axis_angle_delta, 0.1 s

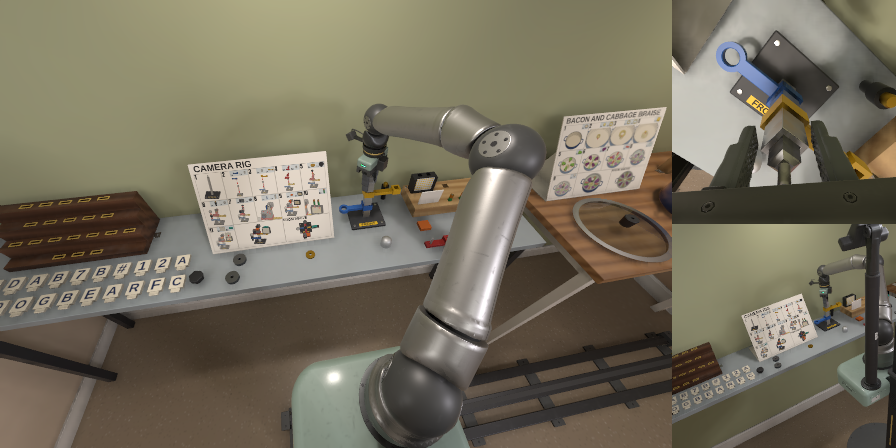R 625 -84 169, 0 0 -100, 70 -71 0, 45. Base. Camera 8 137 721, 64 -11 -76, -17 -99 0

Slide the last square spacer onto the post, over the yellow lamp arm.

position: 0.0 0.0 0.0; gripper: 5.0
